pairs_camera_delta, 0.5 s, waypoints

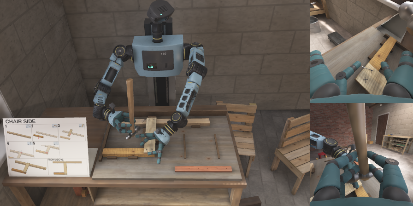R -110 110 1286, 82 31 -48, -57 52 -63, 16, tips 18 -14 129, 19 18 131, -19 23 133, -19 -11 128. L -36 239 1318, -71 70 1, -60 -62 51, 112, tips 19 91 116, 19 -91 117, -19 -8 131, -19 58 131. Base. Camera 1083, -6 -79 -61

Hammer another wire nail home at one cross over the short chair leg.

R: position x=-36 y=-14 z=+9 rotation rx=+0.0 ry=+0.0 rz=-0.1 grip=-15 thumb thumb_x=+0 thumb_y=+24 thumb_z=-12 index index_x=+1 index_y=-37 index_z=-22 middle middle_x=+1 middle_y=-42 middle_z=-23 ring ring_x=+0 ring_y=+33 ring_z=-24 | L: position x=+0 y=-1 z=+0 thumb thumb_x=+0 thumb_y=+0 thumb_z=+0 index index_x=+0 index_y=+1 index_z=+0 middle middle_x=+0 middle_y=+0 middle_z=+0 ring ring_x=+0 ring_y=+0 ring_z=+0 | base forward=+0 left=+0 turn_left=+0.0
